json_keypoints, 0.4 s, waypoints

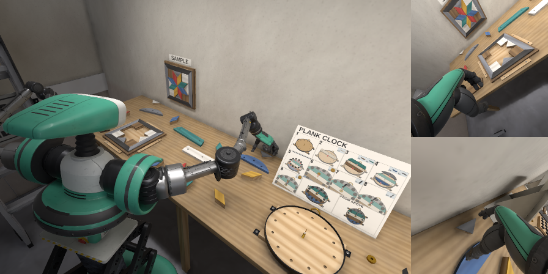R 620 -573 53, -1 0 -100, 12 -99 0, 96, tips 15 -9 124, 24 102 125, 6 102 125, -10 40 66, -22 40 59. L 398 416 187, 1 0 -100, -92 40 -1, 39, tips 15 -20 124, 24 -74 125, 6 -74 125, -10 -40 66, -22 -39 59. Base. Camera -338 -543 764, 79 24 -57, 31 -95 2
{"right": {"points": [621.2, -572.5, 173.1, 613.6, -515.3, 53.0, 627.3, -630.5, 53.2], "thumb": [14.7, -8.8, 124.0], "index": [23.9, 102.4, 125.4], "middle": [6.3, 102.2, 125.4], "ring": [-9.9, 39.9, 65.6], "little": [-21.5, 39.6, 59.1]}, "left": {"points": [397.4, 415.6, 307.4, 370.9, 427.5, 187.3, 425.3, 403.5, 187.6], "thumb": [15.1, -19.8, 124.2], "index": [23.9, -74.1, 125.0], "middle": [5.9, -74.5, 125.4], "ring": [-10.2, -40.5, 65.9], "little": [-21.5, -38.8, 59.4]}, "base": [0.0, 0.0, 0.000]}

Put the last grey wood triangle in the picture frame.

{"right": {"points": [626.4, -571.9, 150.2, 619.8, -514.6, 30.0, 634.5, -629.7, 30.4], "thumb": [14.8, -8.2, 123.8], "index": [23.8, 102.5, 125.8], "middle": [6.2, 102.4, 125.4], "ring": [-9.9, 39.8, 65.4], "little": [-21.3, 39.6, 59.1]}, "left": {"points": [397.6, 415.5, 307.4, 371.2, 427.3, 187.2, 425.4, 403.5, 187.5], "thumb": [15.3, -19.5, 124.2], "index": [23.9, -73.9, 125.0], "middle": [5.9, -73.7, 125.3], "ring": [-10.2, -40.3, 65.0], "little": [-21.3, -38.7, 59.5]}, "base": [0.1, 0.0, 0.000]}
